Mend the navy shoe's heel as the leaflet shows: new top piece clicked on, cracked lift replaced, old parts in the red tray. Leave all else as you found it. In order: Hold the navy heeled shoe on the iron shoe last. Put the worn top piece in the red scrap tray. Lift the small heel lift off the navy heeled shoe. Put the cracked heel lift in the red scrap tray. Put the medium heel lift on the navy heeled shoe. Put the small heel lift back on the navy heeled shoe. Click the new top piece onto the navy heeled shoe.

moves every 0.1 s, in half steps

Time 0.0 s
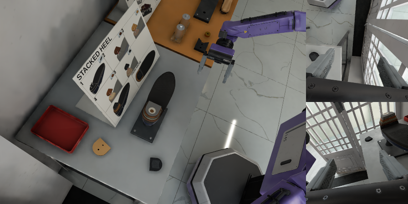C564 R580690371462524411411517542094e672637401 L538680229500600500451500413094e612620269

R500500500500500500460 L500500500500500500476
R496496488506502498460 L476510524510494508500
R492488472518508496460 L436528562526488522500
R486484458528512494460 L404538592540480532500e480502488
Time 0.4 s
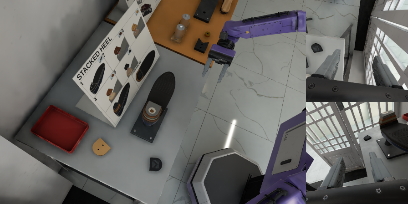C564 R579689368460530414413515546040e672634399 L531683237492599510455505411070e612620268

R480484454532512492460 L392538602548474536500e476504490
R474488454532512492475 L390528602550468536500e476506490
R472492458532512490500 L388516600550464536500e476506490
R474494456532512490500 L390506596550462534500e476506492
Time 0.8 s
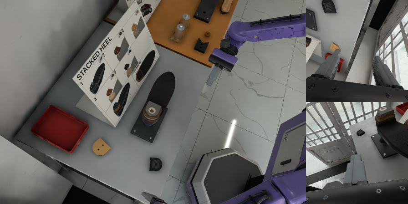C564 R574687360456550425417510555000e672624385 L510688256466587534471525408070e607621266

R476496454530512488500 L392500590550460534500e476508496
R480498450530512488500 L396494586548458530500e478510500
R482500450530512488500 L400488582548456528500e478512504
R488500450530510486500 L404482586550454526500e480514512
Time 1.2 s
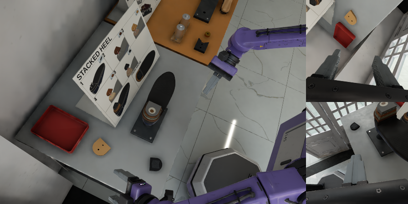C564 R570687351455565438422505562000e670618368 L493687270443569545487546412070e602623266

R492500448530510484500 L410480590550452524500e480518520
R496502446528510484500e498492418 L420484600550450518500e484522532
R498504448528510482500e502496452 L432488612550450514500e488528546
R500502462520508486500e504498484 L454494624550452504500e494524542
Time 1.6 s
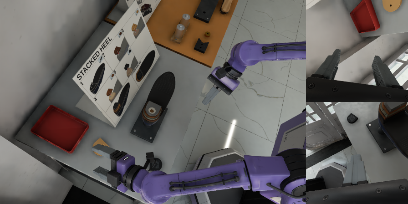C564 R569687340461581457427501568000e670616353 L476684291420545541507574433070e598628271

R500500482512504492500e502498498 L478502632548456496500e500522542
R502498496 L508510628546462480500
L536520620544468466500
L554514596540478460500
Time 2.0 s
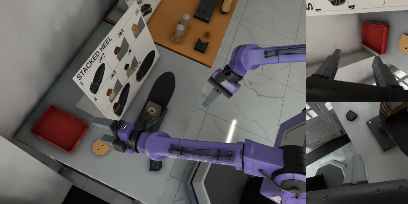C564 R570687339462583460428500569000e670616353 L478687314418546534533586462070e597629273

L564498568532490462500
L566486548528498462500
L580482540526506458500
L604480540528514448500
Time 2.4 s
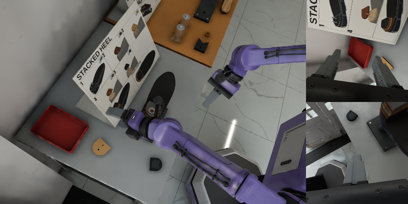C564 R569687339462583460427500569000e670616353 L492685324431559542556580479070e588627247

R500500502 L628474534528520442500
L644470524528526438500e478536388
L650474510522528436500e486538404
L654480498514530436500e488538420
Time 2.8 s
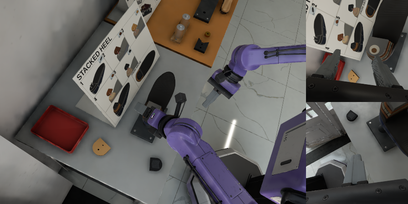C564 R569687339462583460427500569000e670616353 L518680327465571561580556480070e584633226

L654488486506530434500e492536434
L654494474500530432500e490536446
L650496460494530432500e486542454
L642494448488530432500e486542460
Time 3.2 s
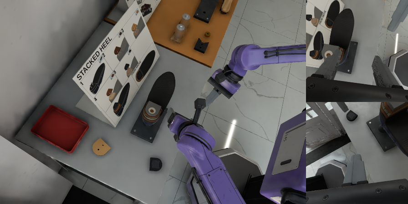C564 R569687339462583460427500569000e670616353 L547678322508577563592519465070e583640215

L610494452488524446500
L562496472492514468500
hold
hold
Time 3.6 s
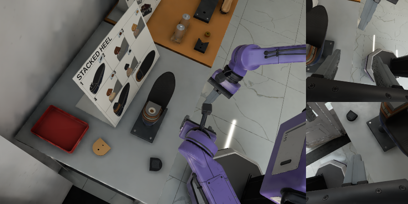C564 R569687339462583460427500569000e670616353 L558678317527577558590500457070e582644211

hold
hold
hold
B501500500
B508500501
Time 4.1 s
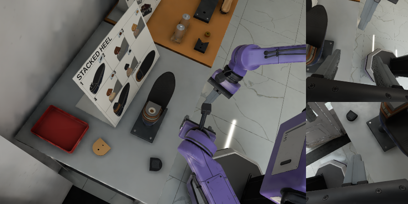C564 R569687339462583460427500569000e670616353 L558678317528577558590500457070e581644211

L500500500 B522500502
B537500504
B548500505
B556500506
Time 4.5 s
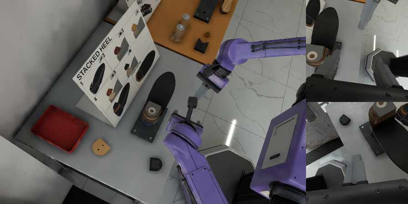C564 R557687344462583459427500568000e657616360 L545678322527577558591500457070e570644217

B558500507
B556501507
B548500506
B537500503
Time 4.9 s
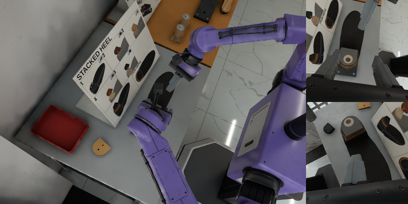C564 R534688354463583459425500567000e635616371 L523678331527577558591499459070e551644226

B522500502
R508496496500500502500
hold
R506496496
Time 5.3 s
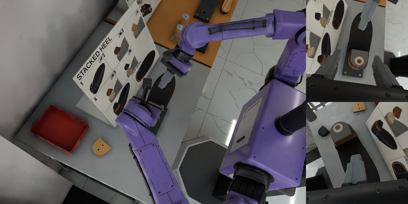C564 R530687355463583458425500566000e630616373 L519678333526577559591500459070e546644229

hold
hold
hold
hold
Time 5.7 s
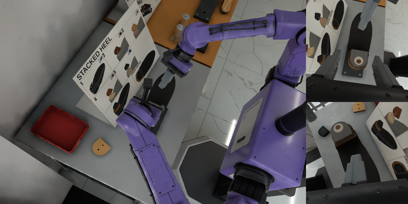C564 R530687356463583458425500566000e630616373 L519678333526577559591500459070e546644228

R497516484 L512518504
R489536472 L520538511
R487548468e474510501 L521550515
R491544472e478508513 L518546515
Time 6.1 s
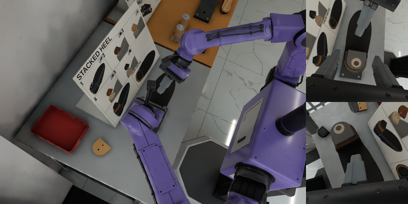C564 R528693351463583458425500566000e627617372 L521683335526577559591500459070e546645228

R497540484 L514536514
R500534492 L512530514
R500528498 L508524510
R500520500 L504518508
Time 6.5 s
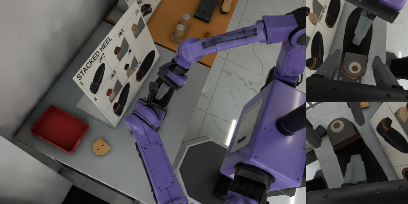C564 R528699349463583458425500566000e625618374 L524690337526577559591500459070e544646229

R500520500
hold
hold
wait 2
L494502502
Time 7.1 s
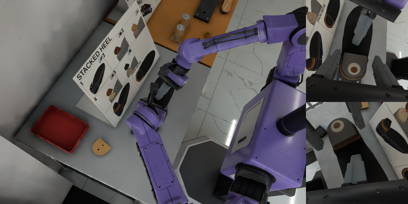C564 R528699349462582458425499567000e625618375 L524691338526577559591500459070e544646229

hold
hold
hold
L496500502500500500460
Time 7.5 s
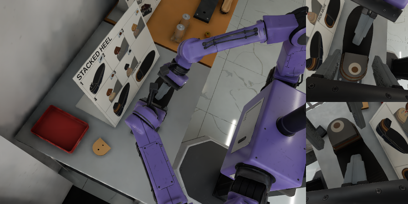C564 R528699349462582458425499567000e625618375 L524691338526577559591500459070e544646229

L496500502500500500460
L496502502500500500460
L498502502500500500490
L498500502500500500490
L498496502500500500490
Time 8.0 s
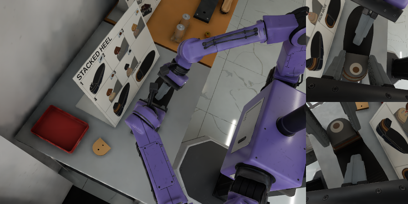C564 R528699349462582458425499567000e625618375 L524691338526577559591500460049e544646229

L498492502
L498488502
L498484502
L498478502
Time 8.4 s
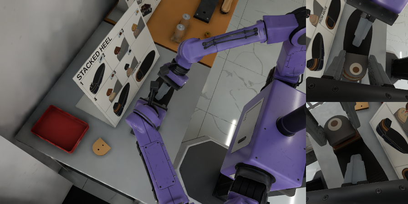C564 R528699349462582458425499567000e625618375 L524689338526577559591501460049e544645229

L496478502
L496484502
hold
hold
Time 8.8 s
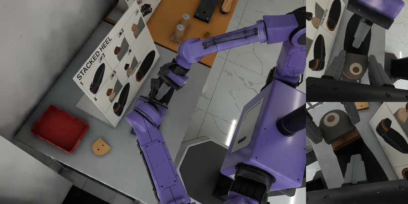C564 R528699349462582458425499567000e625618375 L524685338526577559591501460049e545645230

hold
R500508500 L464492495500488500500
R500496500502498496540 L430484488500476500500
R498476496502492496540 L401484481500466498500
R496454492502486498540 L389492478500462500500e502494506
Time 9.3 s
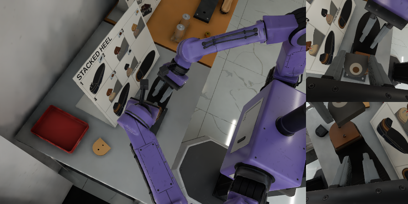C564 R528697349464583458424500565040e625618374 L513683336519576562596500471049e545645229

R493438480502476498536 L383508476500458500500
R491434468504468498500 L383520476500458502500
R485438457504464496500 L383534476498458502500
R484446455504466496500 L383542478498458502500
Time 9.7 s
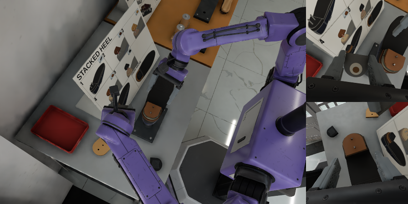C564 R526685344473585454413500550076e622619375 L491686331502577564600500497049e544645231

R487466470502476498500 L387548480500458500500
L389552482500458502500
R500498498500498500500 L390556484500458502500
L390558486500458502500e475510539
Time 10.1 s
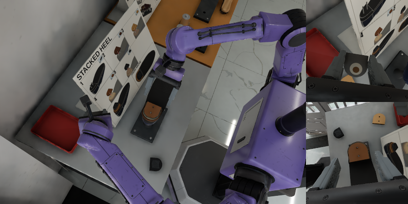C564 R525681340479586453409500541076e619621375 L470695328485577562597500524049e539648236

L390560486500456502500
L390558488500458502500
L392558492500458502500
L392556496500458502500
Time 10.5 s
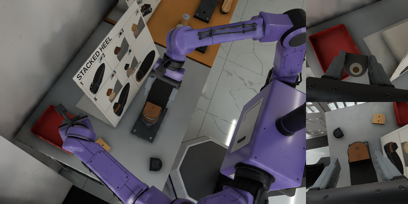C564 R525681340479586453409500541076e619621374 L450706325469577556587499549049e533651246

L398550498500460502500
L412540501500466502500
L444524502500478502500
hold
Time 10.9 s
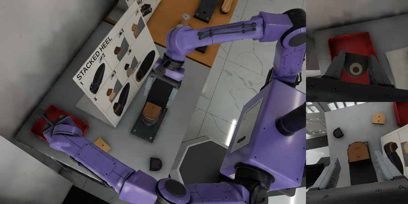C564 R524681340479586453409500541076e619621374 L433714325458577548575499566049e528658257

hold
hold
hold
hold
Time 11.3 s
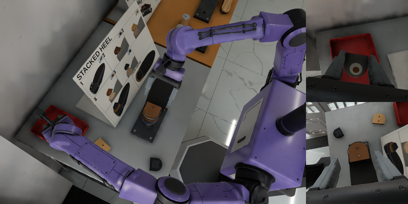C564 R525681340479586453409500541076e619621374 L433714325457577547574500567049e528658258

hold
L502500500
L502500498
L502500498
